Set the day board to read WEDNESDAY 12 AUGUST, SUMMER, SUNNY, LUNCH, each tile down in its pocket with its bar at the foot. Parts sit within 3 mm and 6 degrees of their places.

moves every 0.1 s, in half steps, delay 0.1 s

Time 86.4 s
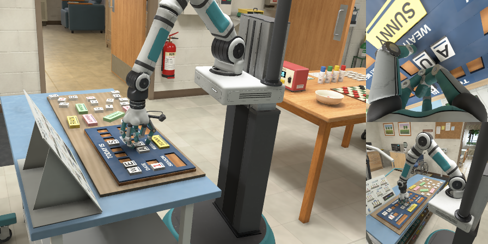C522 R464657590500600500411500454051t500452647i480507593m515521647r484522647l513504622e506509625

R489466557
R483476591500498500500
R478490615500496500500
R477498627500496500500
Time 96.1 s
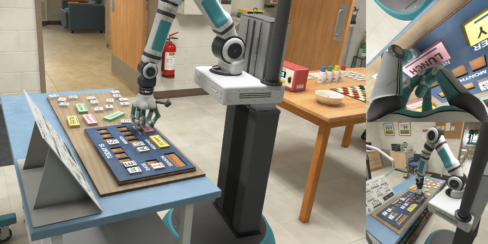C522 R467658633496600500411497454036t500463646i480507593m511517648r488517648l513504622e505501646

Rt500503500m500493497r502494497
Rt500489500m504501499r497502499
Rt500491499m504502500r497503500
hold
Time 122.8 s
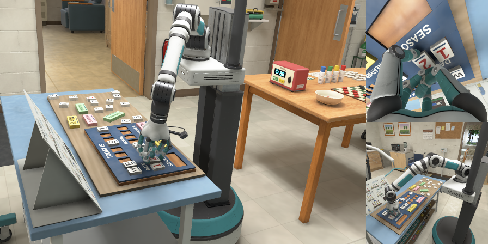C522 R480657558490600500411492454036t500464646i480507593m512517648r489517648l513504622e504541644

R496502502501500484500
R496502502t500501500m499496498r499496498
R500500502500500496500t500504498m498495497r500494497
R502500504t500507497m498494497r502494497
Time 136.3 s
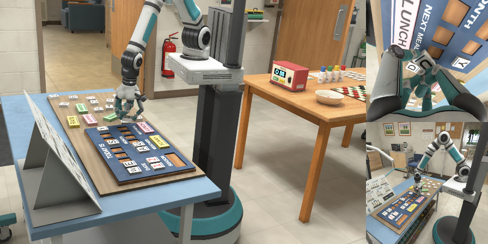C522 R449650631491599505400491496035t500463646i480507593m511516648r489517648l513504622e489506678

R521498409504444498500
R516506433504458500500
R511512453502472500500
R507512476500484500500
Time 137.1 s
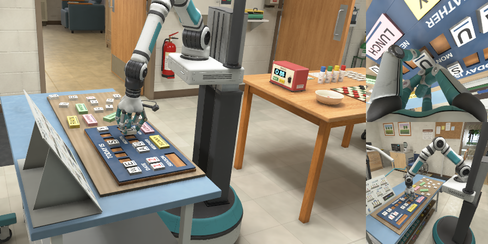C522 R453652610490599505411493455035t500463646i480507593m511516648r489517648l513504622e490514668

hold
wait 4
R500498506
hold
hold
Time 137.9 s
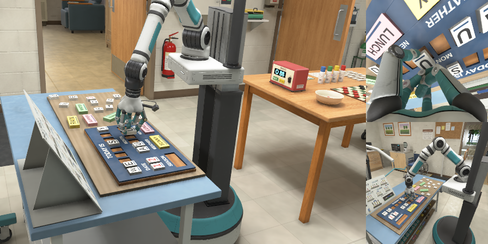C522 R453653611490599505411493455035t500463646i480507593m511516648r489517648l513504622e490514668

hold
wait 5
R500508502500500504500
R500518504498500506500
R502518504
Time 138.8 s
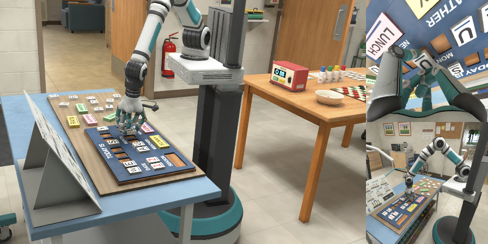C522 R453654611488599505411492455035t500463646i480507593m511516648r489517648l513504622e490515668

R502512502498500502500
R504506502
R506502502
R504500502496500494500
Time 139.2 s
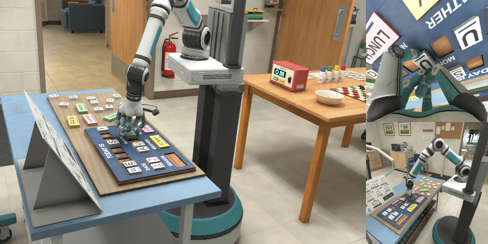C522 R453657611487599504411490455035t500463646i480507593m511516648r489517648l513504622e490516667

R500502502493500486500
R496502504495500482500
R496502504497500482500
R498500502
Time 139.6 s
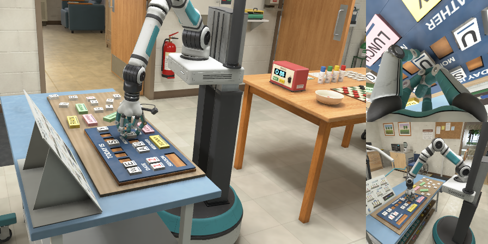C522 R453658611496600501411497455035t500463646i480507593m511517648r489517648l513504622e487516668

R498500502500500496500
Rt500500501m499497498r501497498
Rt500501502m499496498
Rm498496497
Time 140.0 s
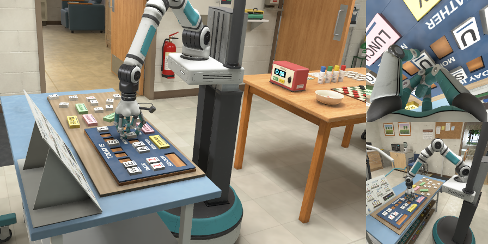C522 R453658611500600500411500455036t500461647i480507593m511516647r489516647l513504622e486517668

Rt500506500m498495497
Rt500491500m503503500r497503500
Rt500491499m503503500
Rt500493498m503503500r497503500
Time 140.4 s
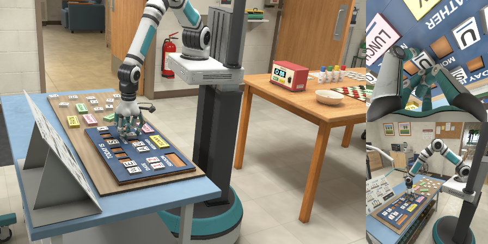C522 R453658611500600501410500455037t500460648i480507593m511516646r488516647l513504622e486517668

Rt500493498m503504500r497504500
Rt500492498r498504500
Rt500496501m501502501r497506501
Rt500500501
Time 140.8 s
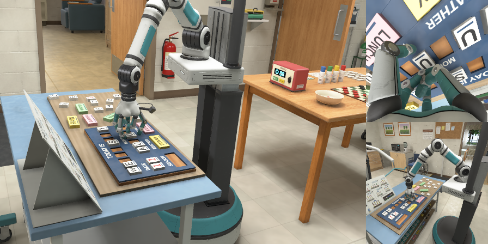C522 R453658611500600501410500455051t500450646i480507593m515520646r485520646l513504622e486517668

Rt500503501r499503501
Rt500502501m499500501r500500501
Rr502496500
Rm499501500
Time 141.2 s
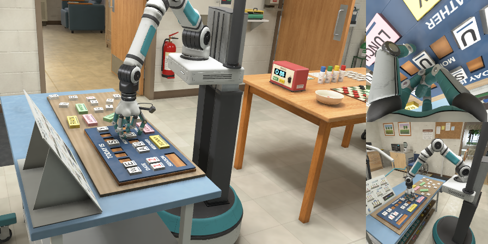C522 R453658611500600500410500455052t500450648i480507593m515520647r484523647l513504622e486517668

Rr502496500
Rm499502499r501499500
R502496504m500502500r500501500
R502488504t500501499m501500500r499502499
R500478506500502500500
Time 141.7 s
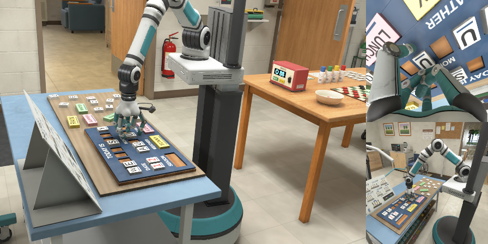C522 R453657611500600501410500455051t500450648i480507593m514522647r486520647l513504622e486516668

R491468525500512500500t500502499r499501500
R483464549498526500500
R470474580498544500500
R462490604500556500500t500501500
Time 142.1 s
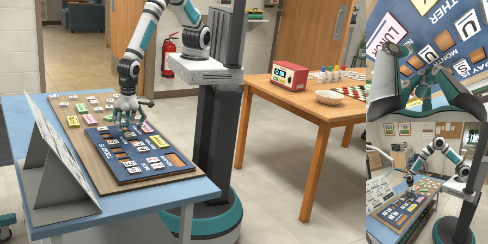C522 R451652616500600500407500464051t500452647i480507593m515521647r485521647l513504622e486512673

R456498617500564500500
R456498619500566500500m501500500
R456498621500568500500
R457498623502566500500
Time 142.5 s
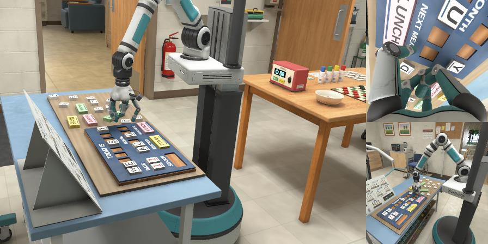C522 R441651642500600499401500515050t500453647i480507593m515521647r485522647l513504622e481504687

R456498621502566500500
R456498621502566500500
R456498621500566500500
R456498619500566502500
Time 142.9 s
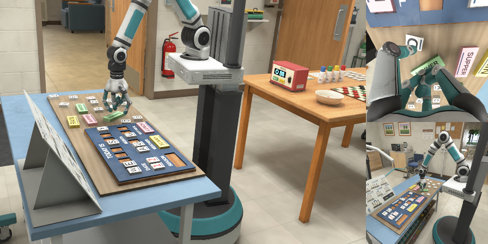C522 R433651665501600500417501555050t500453647i480507593m516521647r485521647l513504622e477502697

R458498614502564502500
R462500608502560500500
R465504594502552500500
R472508578502542500500
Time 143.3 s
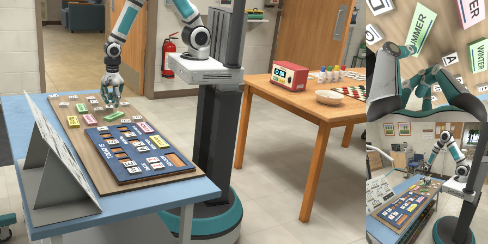C522 R424651689500600499451501587051t500453647i480507593m516521647r485521647l513504622e472501709

R479516555502530500500
R486520539500520502500
R493516520500510502500
R499508510500504500500
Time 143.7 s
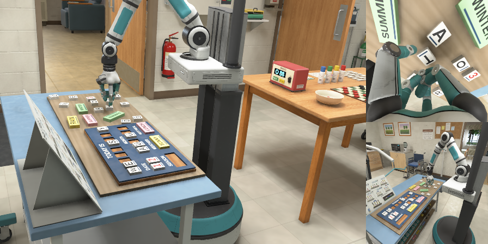C522 R418655702500600499475501597051t500453647i480507593m516521647r485522647l513504622e467504714

R500502504502502500500
hold
hold
hold
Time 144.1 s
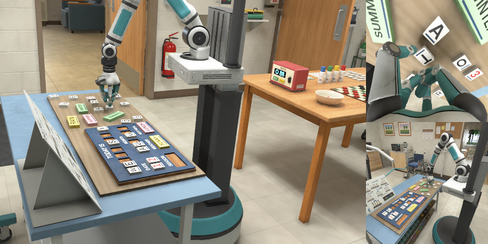C522 R418656703500600500476500597051t500453647i480507593m516521647r485521647l513504622e466504714

hold
hold
R500510502498498500500
R500522502
R502526502500498500500
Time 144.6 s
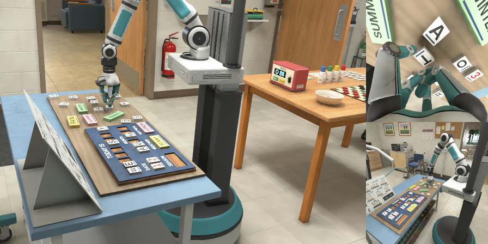C522 R418658703500600499475501597051t500453647i480507593m516521647r485521647l513504622e464505714

R502522502
R502512502
hold
hold
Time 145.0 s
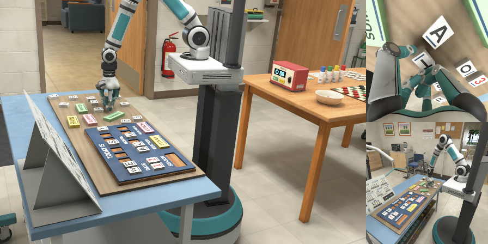C522 R418661703500600500475500597051t500453647i480507593m516521647r485521647l513504622e462507714

Rt500510500m497497500r502496500
hold
Rm497497500r502497500
Rm497496500r503496500
Rt500503499
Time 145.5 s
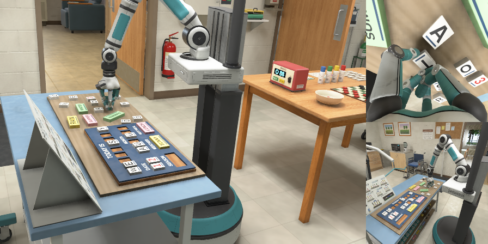C522 R418661703500600500475500597039t500462647i480507593m513518647r487518648l513504622e462507714

Rt500505499m497496499r503496500
R500500500t500507498m497495499r503495499
Rt500509497m497494498r504494497
Rt500510496m497493497r504493496
Rt500511496m497491496
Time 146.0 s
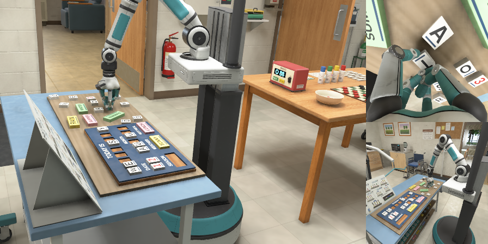C522 R418661703500600500475500597036t500463647i480507593m511517648r488517648l513504622e462507713

Rt500512496m498491496r503492496
hold
hold
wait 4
R502490500
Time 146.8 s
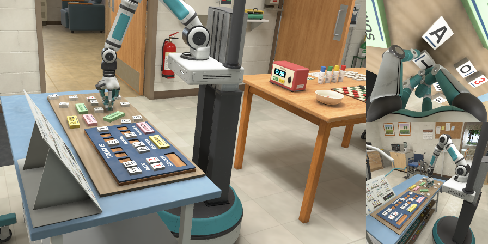C522 R418661703500600500475500597035t500463646i480507593m511517648r489517648l513504622e462507713

R504476496500498500500
R509456481500486502500
R516444461500470502500
R524450433502450502500
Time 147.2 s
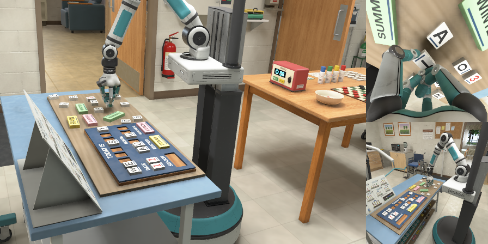C522 R420653698499600500464500593035t500463646i480507593m511516648r489517648l513504622e469502712

R533470410502434502500
R537486398502426504500
R536494396504424504500
R538498396504424502500
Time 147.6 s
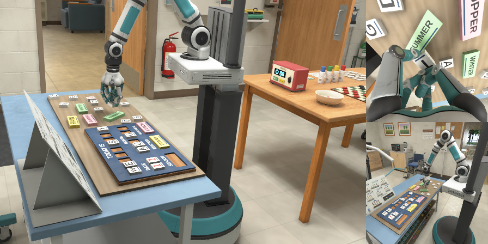C522 R427649677496600502423496563035t500463646i480507593m511516648r489517648l513504622e476500703

R538500396504424502500
R539500398504424502500
R537498398504424502500
R537498400506426502500
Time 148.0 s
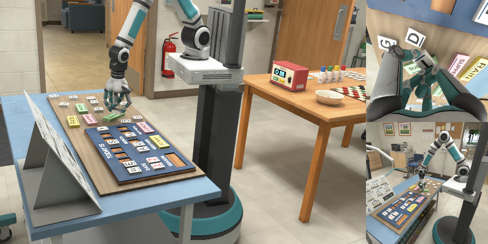C522 R434650657494600503402493518035t500463646i480507593m511516648r489517648l513504622e480502694

R535498406506432502500
R530498418506440500500
R524498435504450500500
R519506453502464500500
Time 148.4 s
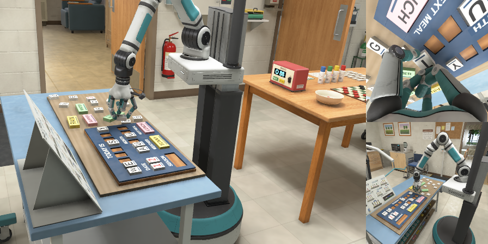C522 R440650638491599505405493470035t500463646i480507593m511516648r489517648l513504622e484505684

R512514467502476500500
R507514484502486500500
R504506494500494500500
R502502500498498500500
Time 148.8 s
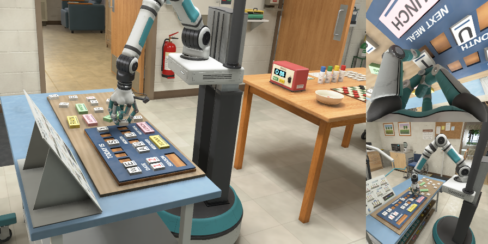C522 R443652631490599505411494455035t500463646i480507593m511516648r489517648l513504622e485508678

hold
hold
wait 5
R502496504
hold
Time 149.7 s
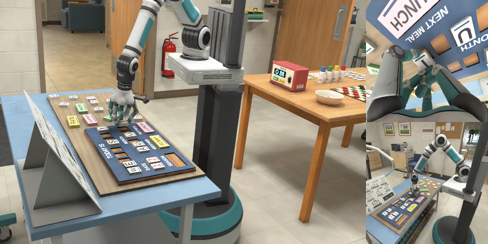C522 R443653631490599505411493455035t500463646i480507593m511516648r489517648l513504622e485508678

hold
hold
R500510504498500498500
R500518506496500498500
R498518506
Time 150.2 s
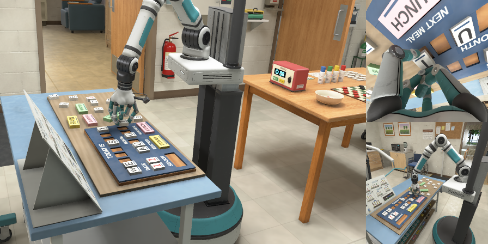C522 R443654632491600504411494455035t500463646i480507593m511516648r489517648l513504622e484509678

R500510502
R504506500
R508502500500500498500
R504502502496500492500
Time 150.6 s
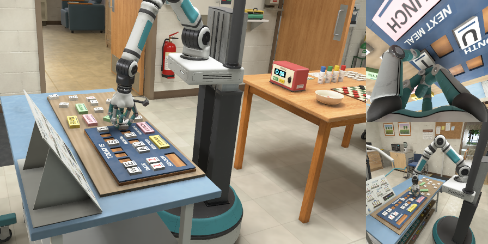C522 R443656632491600503411493455035t500463646i480507593m511516648r489517648l513504622e483510677

R498502504493500486500
R498504504495500486500
R498504504
R500502502500500496500
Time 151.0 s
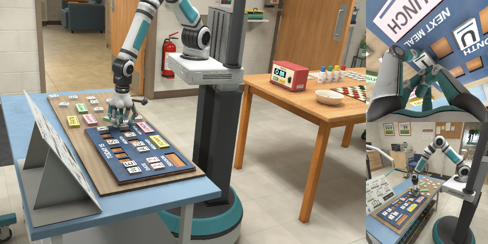C522 R443657632498600500411499455035t500464646i480507593m511517648r489517648l513504622e481511678

Rt500499500m499498499r500497499
Rr500495497
Rr499494497
Rt500503500r500493497
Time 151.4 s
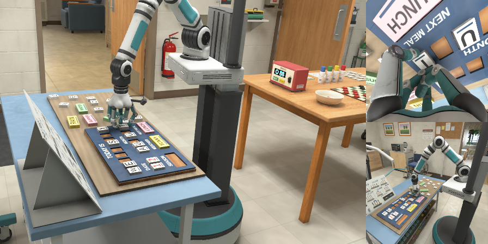C522 R442658632500600500411500455036t500461647i480507593m511516647r489516647l513504622e480512678

Rt500506499r500493497
Rt500493500m502503500r495501500
Rt500491499
Rm503503500r495502500
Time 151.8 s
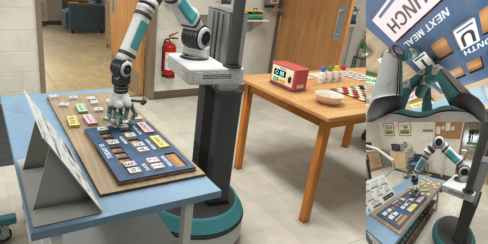C522 R442658632500600500411500455037t500461647i480507593m511517647r488516646l513504622e480512678

Rt500494499m503503499r497503499
Rt500498500m503503499r499504499
Rt500500501m503504500r500505500
Rm501502501r501502501
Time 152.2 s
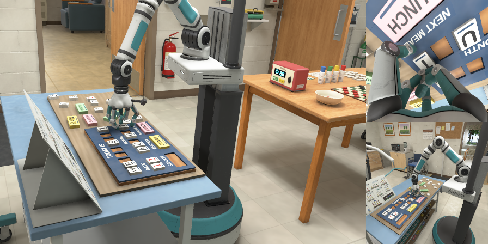C522 R443658632500600500411500455051t500451646i480507593m514521646r484520646l513504622e480512678

Rt500501500m501500501
hold
Rt500501500
Rm500499500
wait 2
R500486504
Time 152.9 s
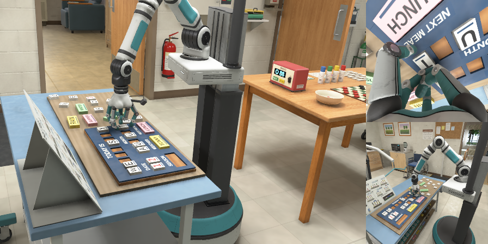C522 R443658632500600500411500455050t500453647i480507593m515521647r484522647l513504622e480512678

R497474510m500500501
R482466529
R465468556500502500500m500501500
R445478585500504500500m500500499
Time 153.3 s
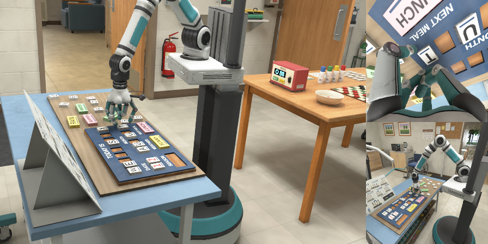C522 R439652638500600500411500455051t500453647i480507593m515521648r484522647l513504622e480508683

R432490606500504500500
R426498614500504500500
R426500616500504500500
R426498614502504500500
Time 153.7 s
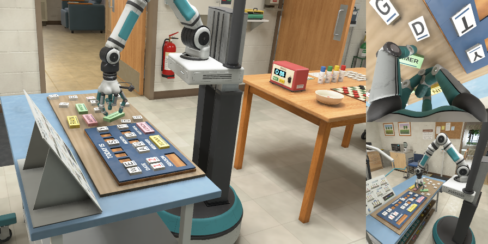C522 R425651658501600499409500458050t500453647i480507593m515521647r484522647l513504622e474506692

R428498612502504502500
R437500600502504502500
R446504583500504502500
R459514562
